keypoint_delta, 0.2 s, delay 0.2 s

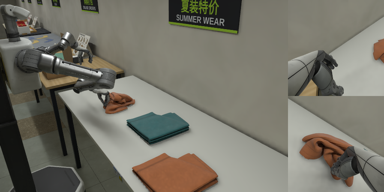R -319 751 1604, 3 100 0, 98 -3 18, 0, tips 18 48 134, 25 55 136, 6 51 135, -11 52 132. L -494 522 1918, 0 100 0, -81 0 -58, 65, tips 12 -10 134, 25 -91 135, 6 -92 135, -11 -92 131. Base. Camera 1587, -2 40 92, 100 4 0

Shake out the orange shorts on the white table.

R499474495500501500499501502t504534481i495479490m499489494r500500500 L500500500503500503496500498t500500500i500500500m500500500r500500500
